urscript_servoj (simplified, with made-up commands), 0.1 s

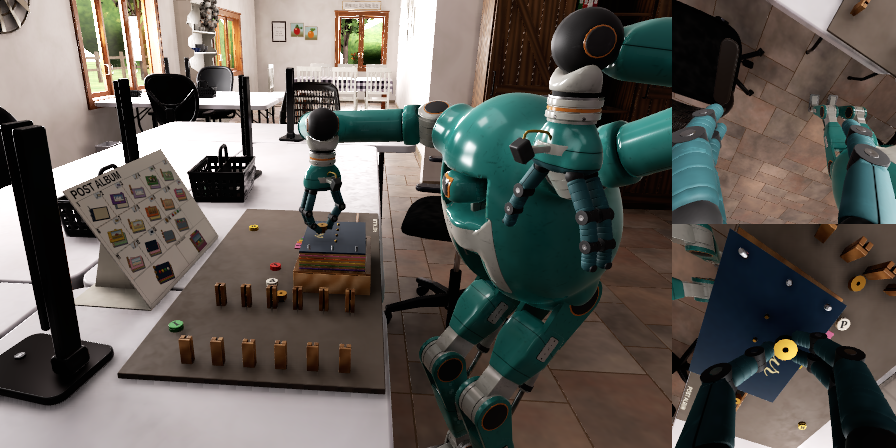R joints 97 56 -57 114 -90 100 -110, 449 -115 889, 0 1 -100, 99 15 0, 15, tips 0 -17 145, 12 16 146, -12 15 146. L joints 85 129 -42 120 -56 96 -66, 319 424 1053, 0 0 -100, 0 -100 0, 126, tips 0 75 145, 12 -74 147, -12 -74 147. Torso joints 394. Base. Camera 776 847 1275, -33 -88 -35, -94 35 1
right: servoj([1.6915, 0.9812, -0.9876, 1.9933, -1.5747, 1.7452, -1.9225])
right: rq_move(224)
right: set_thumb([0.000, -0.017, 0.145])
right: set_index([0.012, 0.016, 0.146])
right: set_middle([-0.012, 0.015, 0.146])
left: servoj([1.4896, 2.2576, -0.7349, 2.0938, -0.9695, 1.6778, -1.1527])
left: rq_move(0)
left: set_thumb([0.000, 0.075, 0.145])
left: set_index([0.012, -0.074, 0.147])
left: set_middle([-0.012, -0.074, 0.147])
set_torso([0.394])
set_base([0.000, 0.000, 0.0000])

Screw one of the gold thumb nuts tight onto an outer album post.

right: servoj([1.7138, 0.9280, -0.9972, 2.0070, -1.5725, 1.7571, -2.1179])
right: rq_move(253)
right: set_thumb([0.000, 0.003, 0.136])
right: set_index([0.012, 0.001, 0.141])
right: set_middle([-0.012, 0.000, 0.140])
set_base([0.000, 0.000, -0.0003])
